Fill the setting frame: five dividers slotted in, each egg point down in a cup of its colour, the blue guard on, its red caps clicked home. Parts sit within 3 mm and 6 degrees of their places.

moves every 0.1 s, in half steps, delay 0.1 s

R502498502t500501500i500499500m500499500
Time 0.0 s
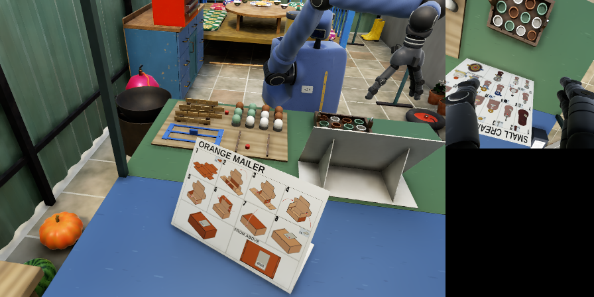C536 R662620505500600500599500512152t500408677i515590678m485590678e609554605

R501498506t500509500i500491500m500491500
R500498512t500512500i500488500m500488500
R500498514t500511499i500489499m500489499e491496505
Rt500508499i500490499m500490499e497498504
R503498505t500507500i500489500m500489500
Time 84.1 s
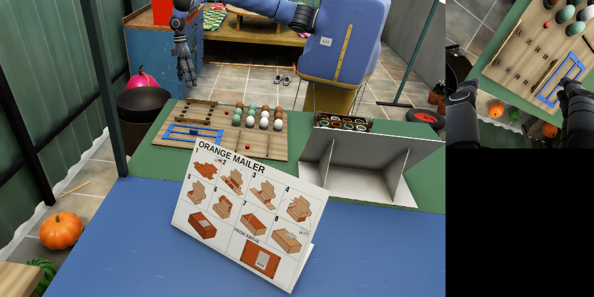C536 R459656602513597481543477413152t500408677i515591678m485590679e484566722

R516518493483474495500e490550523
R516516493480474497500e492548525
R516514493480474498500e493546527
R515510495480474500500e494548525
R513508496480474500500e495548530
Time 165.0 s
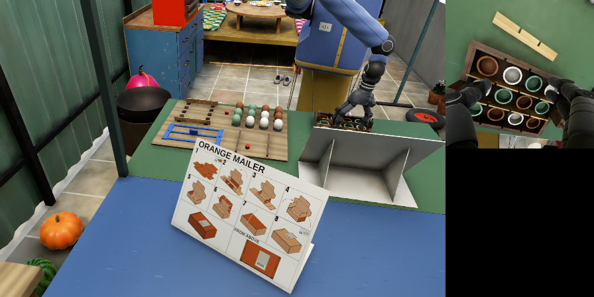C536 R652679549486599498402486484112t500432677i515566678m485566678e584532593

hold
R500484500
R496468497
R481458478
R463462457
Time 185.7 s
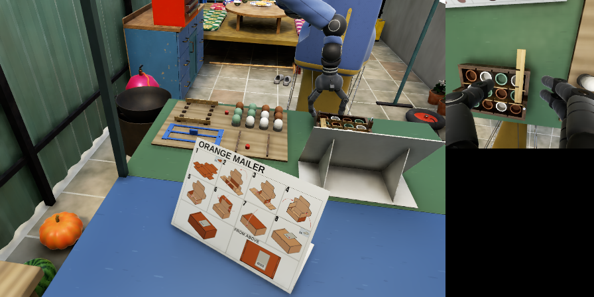C536 R620662546516599496403516519087t500440677i515549678m485549678e532531617

R495498495497500483500t500509500i500488500m500488500
R495498495497500483500t500509500i500488500m500488500e455526525
R495498495497500483500t500511500i500488500m500488500
R495498495497500483500t500511500i500487500m500487500
R493498495495500481500t500512500i500487500m500487500
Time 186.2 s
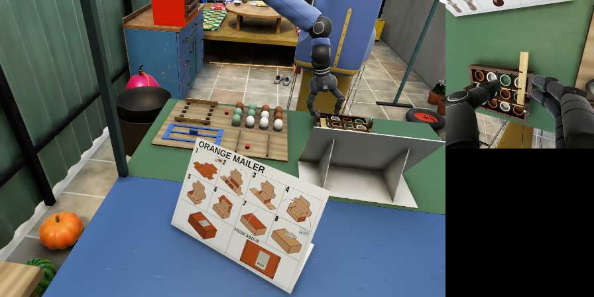C536 R619662545530595494407531519054t500455677i515531678m485532678e521538623

R493496495495500481500t500512500i500488500m500487500
R492496497495500481500t500513500i500494500m500494500
R495496495495500481500t500513500i500495500m500495500
R495498495496500479500t500513500
R495500495496500479500t500503499i500496499m500495499
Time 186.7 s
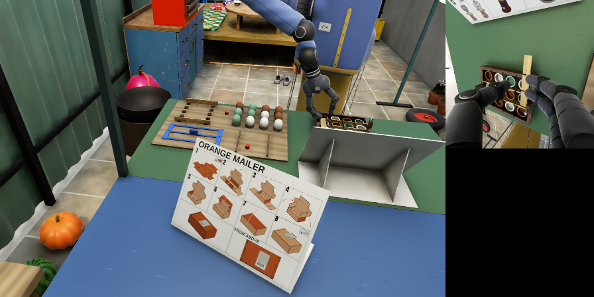C536 R617662543546588491413547517023t500474677i515519679m485520679e509547630

R493498495496500479500t500509496i500491497m500491497
R495498495496500479500t500503499i500499499m500498499
R495498495496500479500t500509498i500496499m500496499
R494500497495500481500t500511497i500494498m500494498
R494498497495500481500t500499501i500504501m500504501
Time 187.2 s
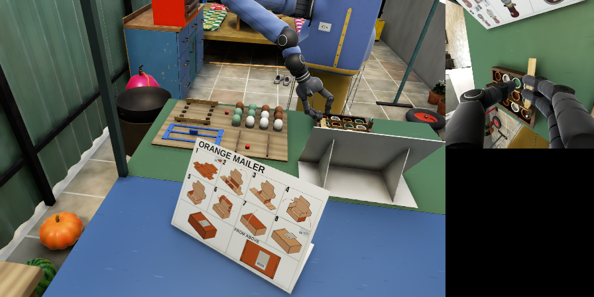C536 R615662541561578488423563515006t500485674i515513676m485513676e500559638

R495498495495500481500
R495498493495500481500
R495500495495500481500
R495500495497500481500t500499501
R495500495497500481500
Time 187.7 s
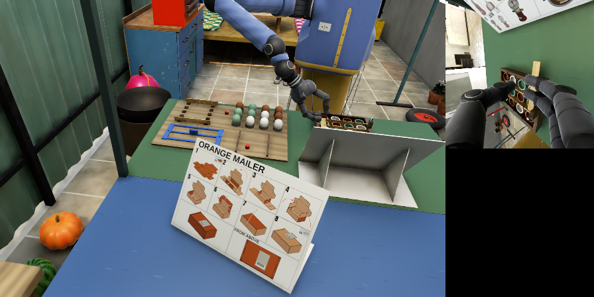C536 R614661540572567486434574513015t500480676i515518678m485518678e495567643

R495498495495500483500
R497500495495500483500
R495502495497500483500
R497504495498500486500
R498504498496500487500
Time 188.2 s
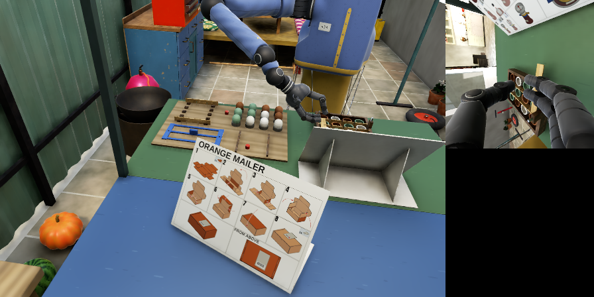C536 R612662538582555484446583511016t500480677i515518678m485518678e491578647

R500506500496500487500
R500510502498500489500e494532509
R500510500498500489500e495528505
R502510500497500491500
R502514500497500491500
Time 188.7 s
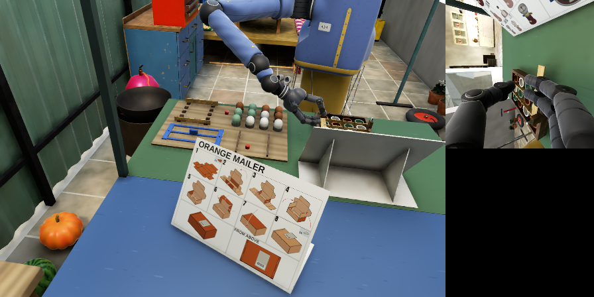C536 R611664538587546483455589509016t500480677i515518678m485518678e489585650

R504512501499500494500
R504516503499500496500
R504516503
R502524500500500498500
R502534500
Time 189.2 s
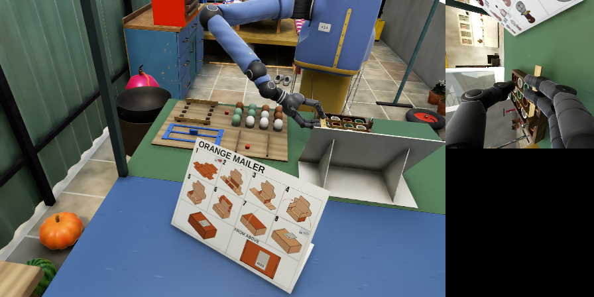C536 R612668538589542483458591508016t500480677i515518678m485518678e489591650

R502544500
R502548500
R502546500
R504544503
R504538503
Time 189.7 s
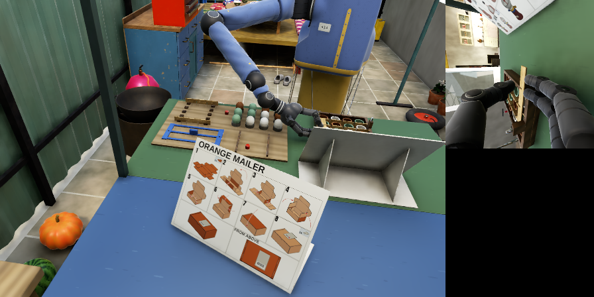C536 R612682538589542483459591508016t500480677i515518678m485518678e491598648

R504530501
R502518500
hold
R502500502
hold
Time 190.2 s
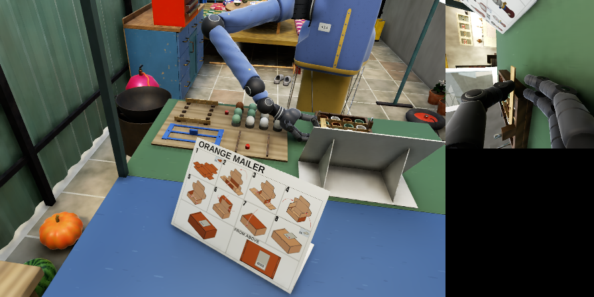C536 R612686538589542483459591508016t500480677i515518678m485518678e491601648

hold
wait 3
R511496498
R521496496
R529496495
R532496493498502500500e511504484
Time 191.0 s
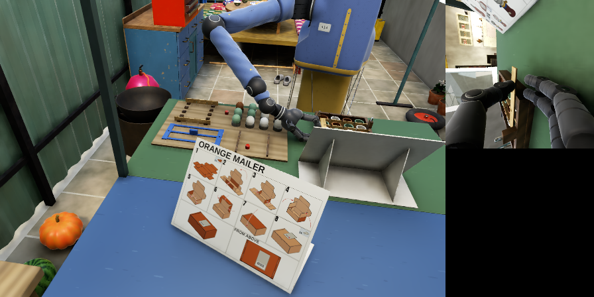C536 R615686537589542483459591508016t500480677i515518678m485518678e493601646

R525496494e508502487
R519496497e505504493
hold
R506496501
hold
